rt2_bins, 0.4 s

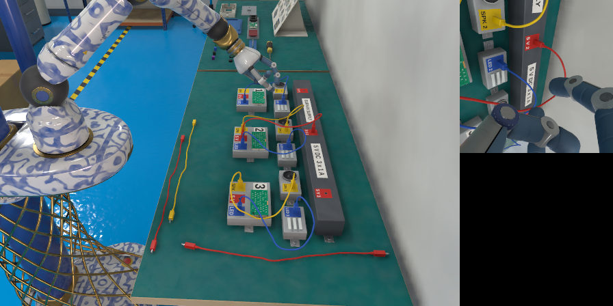R 644 269 219, 69 -18 -70, 59 -40 70, 34, tips 0 29 102, 20 12 146, -20 11 146. Base. Camera 580 -827 780, -5 79 -61, 100 5 -2

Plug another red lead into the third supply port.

0 131 65 139 185 161 69 195 128 128 128 128 128 128 128 128 128 128 128 128
